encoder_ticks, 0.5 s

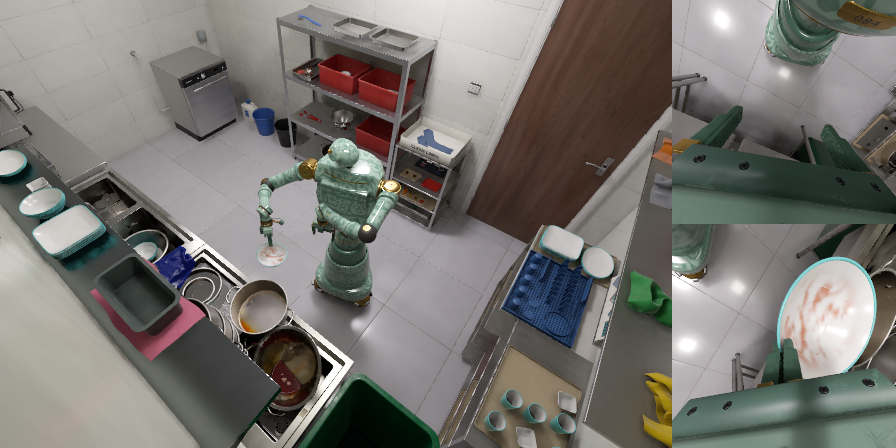R joints 20 57 -15 120 94 -100 121, 440 -319 989, 34 23 -91, 75 51 41, 2. L joints 93 1 -98 113 116 -100 143, 280 -56 1009, 0 0 -100, 0 100 0, 110. Torso joints 388. Base. Camera 1337 450 2499, -60 -24 -76, -38 92 1
2273,2699,1881,3408,3112,913,3420,2,3106,2061,931,3337,3367,909,3680,110,388,0,0,2048

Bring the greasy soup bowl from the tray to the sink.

2273,2699,1881,3411,3111,914,3422,0,3106,2064,931,3340,3366,909,3681,110,388,-57,-58,1977
